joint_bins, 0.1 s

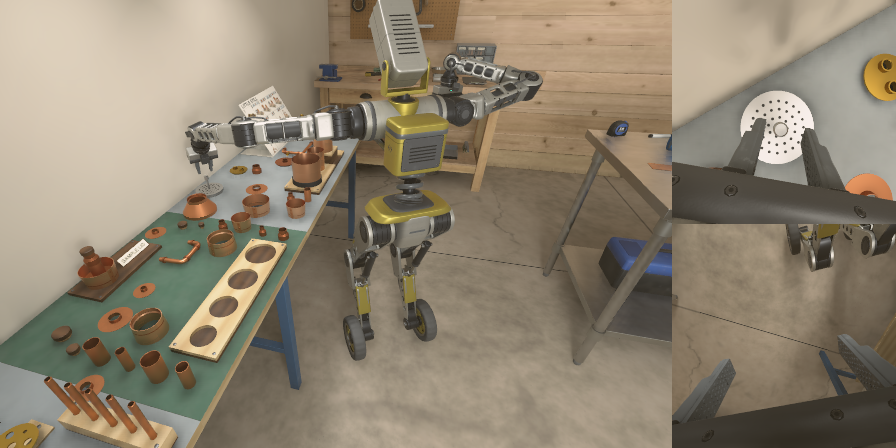R joints -4 100 31 135 -63 102 -129, 262 -308 278, 0 0 -100, 0 100 0, 110. L joints 74 84 -85 53 -76 56 -20, 410 709 109, 41 11 -91, 27 -96 0, 39. Torso joints 367. Base. Camera -1003 526 720, 79 -22 -57, -28 -96 -2

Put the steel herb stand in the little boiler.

128 128 128 128 128 128 128 255 128 128 128 127 129 128 127 90 128 128 128 128
